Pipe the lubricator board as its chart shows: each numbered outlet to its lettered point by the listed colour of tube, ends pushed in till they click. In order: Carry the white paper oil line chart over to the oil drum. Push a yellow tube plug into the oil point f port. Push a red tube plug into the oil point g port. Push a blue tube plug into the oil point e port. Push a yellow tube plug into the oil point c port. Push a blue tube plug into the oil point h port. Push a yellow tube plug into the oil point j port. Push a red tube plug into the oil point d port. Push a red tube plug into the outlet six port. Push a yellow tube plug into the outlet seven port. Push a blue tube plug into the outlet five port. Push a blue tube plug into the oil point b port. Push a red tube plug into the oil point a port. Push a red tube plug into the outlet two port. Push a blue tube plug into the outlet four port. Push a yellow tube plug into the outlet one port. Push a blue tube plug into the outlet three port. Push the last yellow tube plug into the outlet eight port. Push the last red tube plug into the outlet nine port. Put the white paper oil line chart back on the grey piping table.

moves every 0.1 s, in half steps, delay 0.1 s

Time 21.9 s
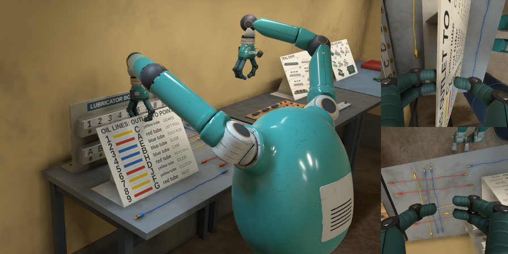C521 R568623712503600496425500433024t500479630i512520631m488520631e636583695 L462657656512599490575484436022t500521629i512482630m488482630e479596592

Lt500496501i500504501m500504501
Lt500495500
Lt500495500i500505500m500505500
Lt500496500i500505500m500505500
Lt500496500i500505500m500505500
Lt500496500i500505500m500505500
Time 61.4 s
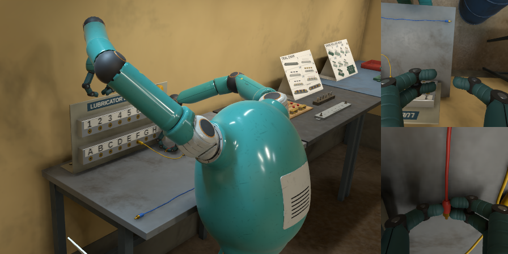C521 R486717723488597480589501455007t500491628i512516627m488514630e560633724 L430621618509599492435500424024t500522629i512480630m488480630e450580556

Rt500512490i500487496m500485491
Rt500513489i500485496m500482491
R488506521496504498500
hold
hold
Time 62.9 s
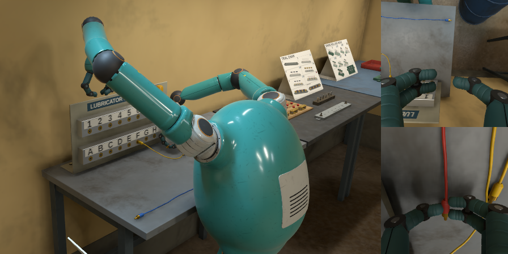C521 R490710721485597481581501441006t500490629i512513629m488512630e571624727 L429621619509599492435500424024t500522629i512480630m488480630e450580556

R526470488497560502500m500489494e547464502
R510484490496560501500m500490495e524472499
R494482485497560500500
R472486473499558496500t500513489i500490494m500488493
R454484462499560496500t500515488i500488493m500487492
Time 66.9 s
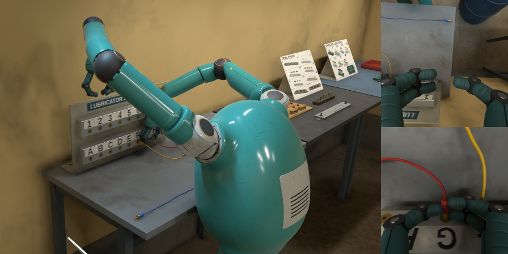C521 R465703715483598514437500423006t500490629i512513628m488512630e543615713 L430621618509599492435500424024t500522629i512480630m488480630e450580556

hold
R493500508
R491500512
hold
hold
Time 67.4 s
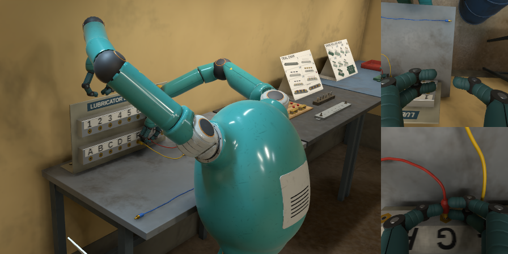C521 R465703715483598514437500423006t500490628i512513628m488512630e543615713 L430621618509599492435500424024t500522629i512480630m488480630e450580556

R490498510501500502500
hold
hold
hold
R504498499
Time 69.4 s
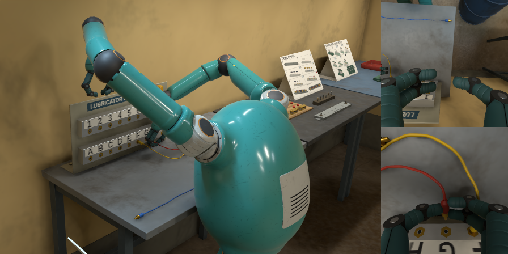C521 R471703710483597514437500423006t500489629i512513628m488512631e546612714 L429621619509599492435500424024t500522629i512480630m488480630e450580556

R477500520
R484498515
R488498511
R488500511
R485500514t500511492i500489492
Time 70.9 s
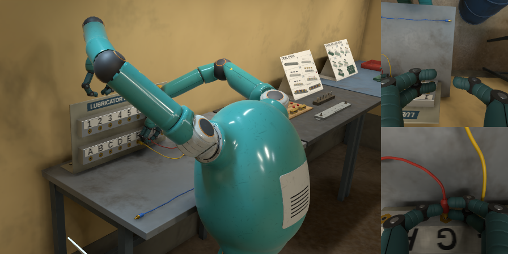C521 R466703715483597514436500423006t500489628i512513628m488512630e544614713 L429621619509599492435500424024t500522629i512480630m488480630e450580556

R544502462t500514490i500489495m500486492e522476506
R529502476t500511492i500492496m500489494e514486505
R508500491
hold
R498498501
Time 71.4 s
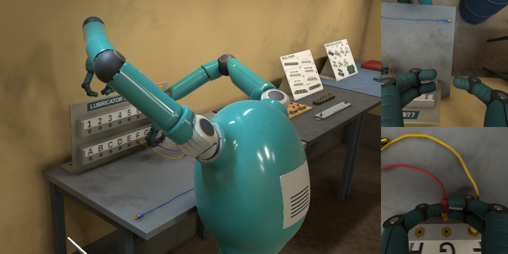C521 R473704708483597515436500423006t500489629i512512629m488512630e547611714 L429621619509599492435500424024t500522629i512480630m488480630e450580556

hold
hold
R492500506
R480500517
R476500521
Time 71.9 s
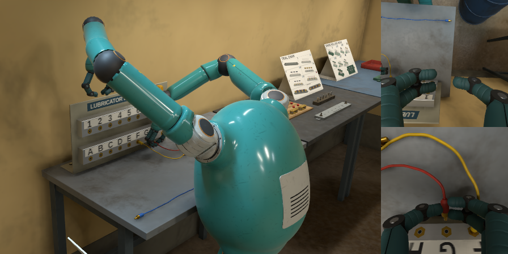C521 R471704710483597515436500423006t500489629i512512629m488512630e546612714 L429621619509599492435500424024t500522629i512480630m488480630e450580556

R479500518
R485500514
R487500510
R487500510
R487498512
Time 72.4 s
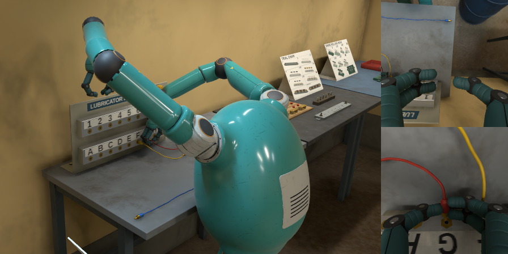C521 R467704714483598514436500423006t500489629i512512629m488512630e544614713 L429621619509599492435500424024t500522629i512480630m488480630e450580556

R490498510
Rt500512491i500491495m500488494
Rt500514490i500489494m500487493
Rt500516488i500488493m500485492
hold
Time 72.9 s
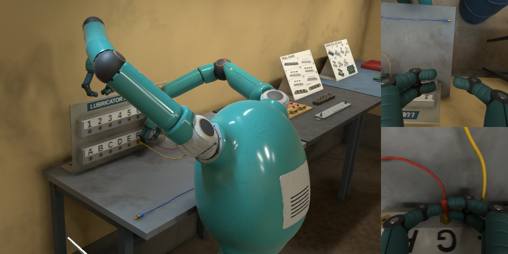C521 R466703715483598514436500423006t500489628i512512629m488512630e543616713 L430621618509599492435500424024t500522629i512480630m488480630e450580556

hold
hold
R492500509
R490500510
R491498512
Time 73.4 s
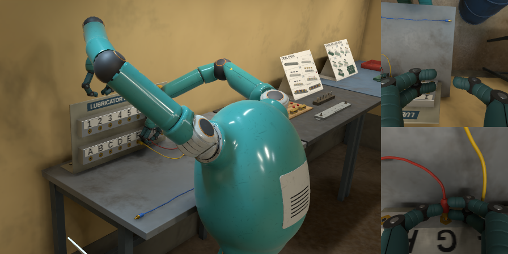C521 R465704715483598514436500423006t500489628i512512629m488512630e543616713 L430621618509599492435500424024t500522629i512480630m488480630e450580556

hold
hold
R491498512501500502500
hold
R500498503
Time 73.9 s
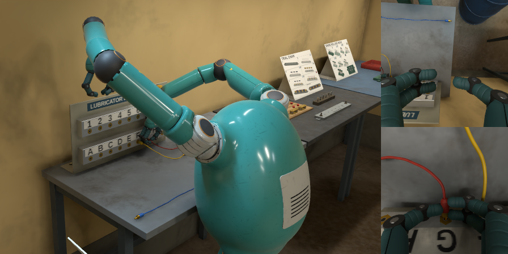C521 R465704715483598514437500423006t500489628i512512629m488512630e543616713 L430621618509599492435500424024t500522629i512480630m488480630e450580556

R514500492e508486501
R532504476e515478504
R546504461499500498500t500514490i500489493m500487493e520476507
R539502466t500511492i500491495m500490495e516482505
R518500484i500492495
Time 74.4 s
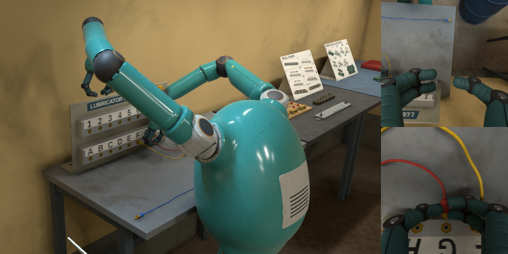C521 R471704710483597515437500423006t500489628i512512629m488512630e546612714 L429621619509599492435500424024t500522629i512480630m488480630e449580556

hold
hold
hold
R503498498
R518498487500496500500
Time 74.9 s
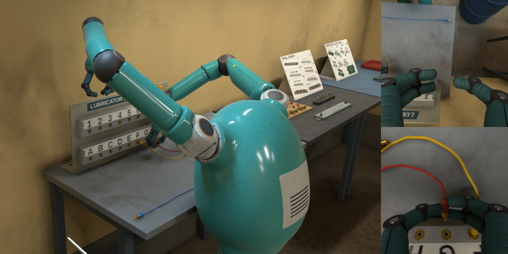C521 R473704708483597514437500423006t500489629i512512628m488512630e547611714 L429621619509599492435500424024t500522629i512480630m488480630e450580556

R529500478500490500500
R521500492498472501500
R505500514498454501500
R494502525500446500500i500491495e519514516
R487502530500446500500e515518514
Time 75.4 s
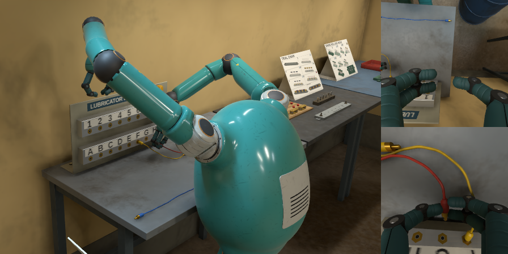C521 R477704707479597509458500409006t500489629i512512628m488512630e553611718 L429621619509599492435500424024t500522629i512480630m488480630e450580556

R490500527500446500500t500513491i500489494m500488494e518522514
R497498522500444503500t500511492i500492495m500491495e521520514
R508500514500444503500
R518502507501446502500
R524500499501444502500
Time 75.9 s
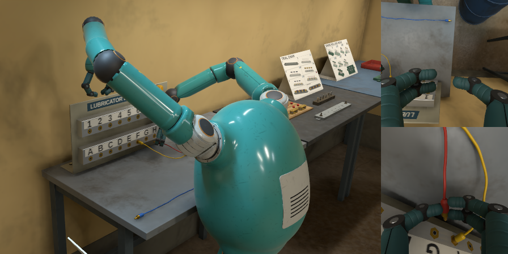C521 R476704713477597499504500400006t500489629i512513628m488512630e557616721 L429621619509599492435500424024t500522629i512480630m488480630e450580556

R531506492500444500500
R533530488498450501500e521520512
R530554487498456501500
R521558492500474500500
R508546497500490500500
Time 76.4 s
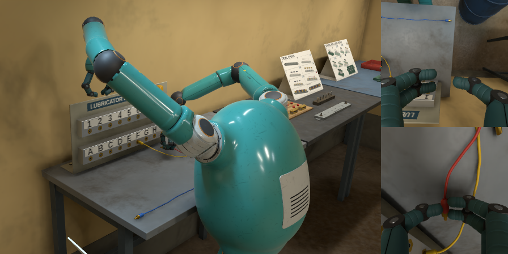C521 R485712710480597487552500415006t500489628i512513628m488512630e564624725 L429621619509599492435500424024t500522629i512480630m488480630e450580556

R502526499
Rt500512492i500491496m500488494
hold
R500500500500500500500
hold
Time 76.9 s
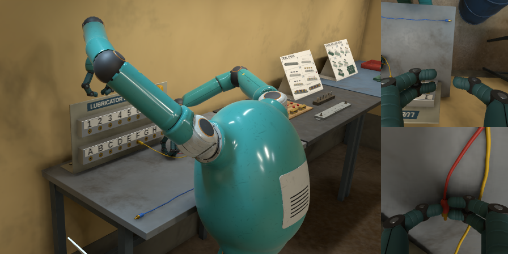C521 R485717710480597487554500416006t500489629i512513628m488512630e563626725 L429621619509599492435500424024t500522629i512480630m488480630e450580556

hold
hold
Rt500509494i500494497m500491495
Rt500500498i500501500m500500498
R500502500t500491502i500506502m500507500
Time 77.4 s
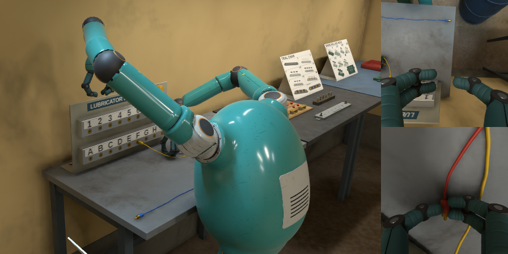C521 R485717710480597487554500416006t500489629i512513629m488512630e563626725 L429621619509599492435500424024t500522629i512480630m488480630e450580556

Rt500490502i500507502m500508500
Rt500491501i500507502m500508501
Rt500496500i500506502m500504501
Ri500505502
Ri500505502
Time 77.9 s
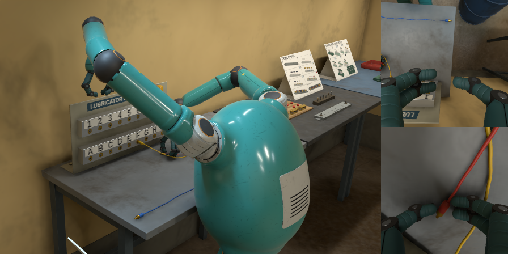C521 R485717710480597487554500416024t500479630i512518630m488520630e563626725 L429621619509599492435500424024t500522629i512480630m488480630e450580556

hold
hold
Rt500501500
Ri500503503
hold
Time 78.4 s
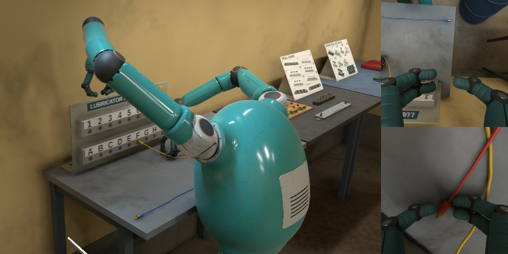C521 R485717710480597487554500416025t500478630i512520630m488520631e563626725 L429621619509599492435500424024t500522629i512480630m488480630e450580556

hold
hold
hold
hold
hold
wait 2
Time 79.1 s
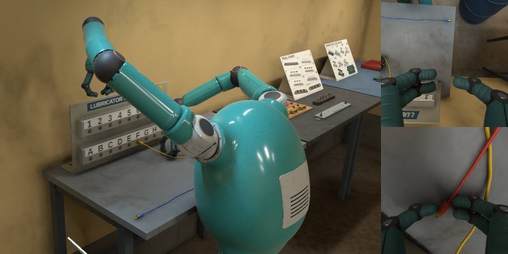C521 R485717710480597487554500416024t500479630i512520630m488520631e563626725 L429621619509599492435500424024t500522629i512480630m488480630e450580556

hold
R500502500500522500500
R500502500500544500500
R500504500500554500500i500503503e494478495
R498504501500556500500
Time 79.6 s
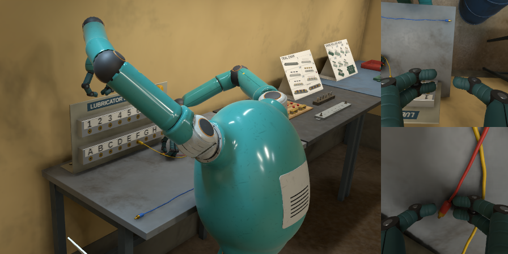C521 R485716710478597490540500408024t500479630i512520631m488520631e563624725 L429621619509599492435500424024t500522629i512480630m488480630e450580556

R497506500500550500500
R499508498500540500500
R499508498501522502500
R500508500501508502500i500505503
Ri500506504
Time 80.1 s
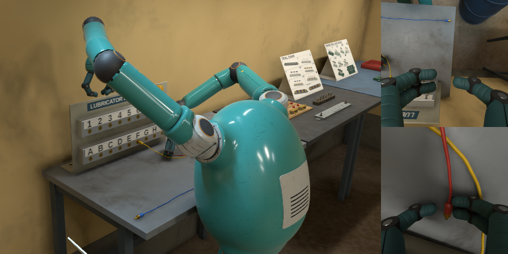C521 R485717711476597499502500400023t500479630i512518630m488520631e561621724 L429621619509599492435500424024t500522629i512480630m488480630e450580556

hold
hold
R495506496500516500500t500504500i500500503m500496500
R491506494500530500500t500505500i500497502m500495500
R492506496500524500500t500505500i500497502m500495500
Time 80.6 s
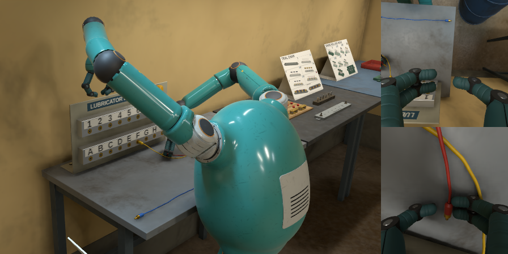C521 R485717710476597501497500400022t500480630i512517629m488520631e561621723 L430621619509599492435500424024t500522629i512480630m488480630e450580556

Rt500504500i500497502m500495500
Rt500503500i500497502m500495500
Rt500503500i500497502m500495500
Rt500499500i500497502m500495500
Rt500503497i500499500m500497498
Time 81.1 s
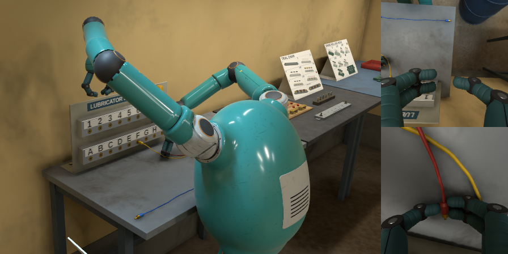C521 R484717710476597503486499401009t500486630i512511629m488512631e559620723 L429621618509599492435500424024t500522629i512480630m488480630e450580556

Rt500511493i500493497m500491495
Rt500518488i500488493m500486491
Rt500519487i500486492m500485490
hold
hold
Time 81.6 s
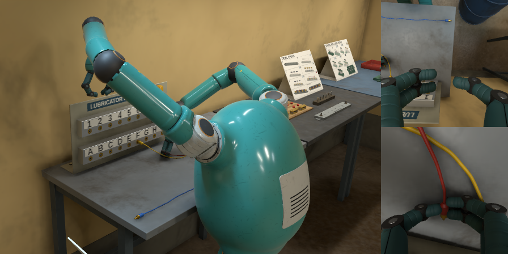C521 R484717710476597503486499401006t500488629i512510629m488511630e559620723 L429621619509599492435500424024t500522629i512480630m488480630e450580556

Rm500484491
hold
hold
hold
hold
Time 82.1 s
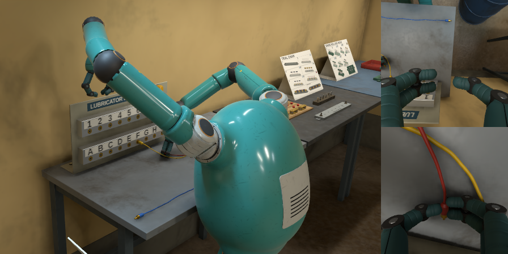C521 R484717710476597503486499401005t500488629i512510629m488511630e559620723 L429621618509599492435500424024t500522629i512480630m488480630e450580556

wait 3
R501502502
R501482502e500482497
R497456500502506499500
R488438494503524500500t500516489i500487494m500486492
R482436486501540502500t500513491i500489495m500488493
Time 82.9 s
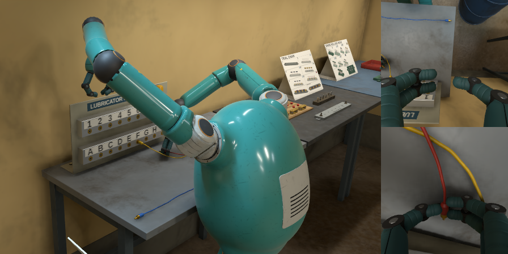C521 R484713710476597504484500401005t500488629i512510629m488511631e560617722 L429621619509599492435500424024t500522629i512480630m488480630e449580556

R478448484500552500500t500514491
R474462485500556500500m500487493
R465486494500552500500t500515490i500488494e455488474
R462506503500544500500i500489494e451502474
R476510505500526500500t500514491
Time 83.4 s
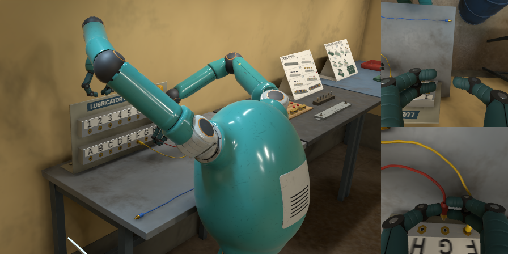C521 R477701707480597514442500418005t500488629i512510630m488510631e553609717 L429621619509599492435500424024t500522629i512480630m488480630e450580556

hold
R498500501
hold
hold
hold
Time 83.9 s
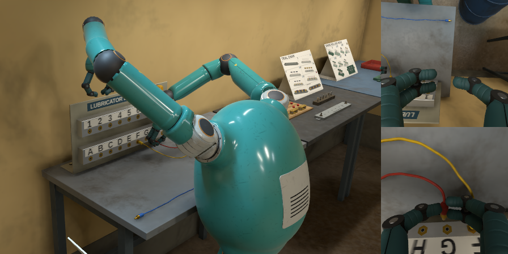C521 R474702707481597516433500425005t500488629i512510630m488510631e549610715 L430621619509599492435500424024t500522629i512480630m488480630e450580556

hold
R487502512500494500500
R472502523499488498500
R472502523499490498500
R476502521
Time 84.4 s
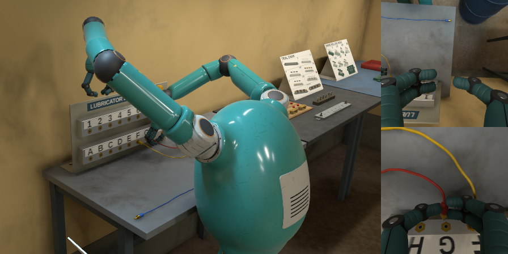C521 R470702710481597515438500422005t500488629i512510630m488510631e547613715 L429621619509599492435500424024t500522629i512480630m488480630e450580556

R482500513500498500500
R487500510
R488500511
R488500511
R491500512t500516489i500487493m500485492
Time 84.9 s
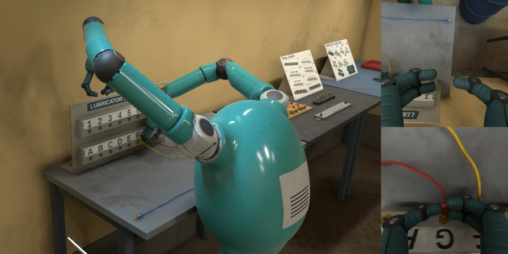C521 R466702713481597514439500421005t500488629i512510630m488511631e545615714 L429621618509599492435500424024t500522629i512480630m488480630e450580556

Rt500518488i500486492m500484491
Rt500519486i500484490m500482489
hold
hold
hold
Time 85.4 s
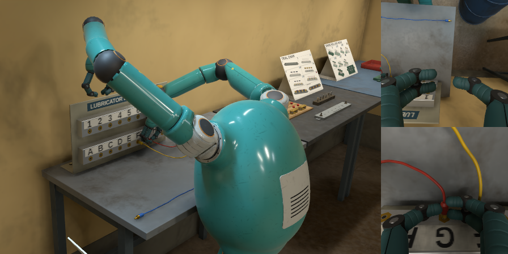C521 R466702714481597514439500421005t500488629i512510630m488511631e545616714 L430621618509599492435500424024t500522629i512480630m488480630e450580556

R491500512
R486498515
R483496518
R481496522
R485496516
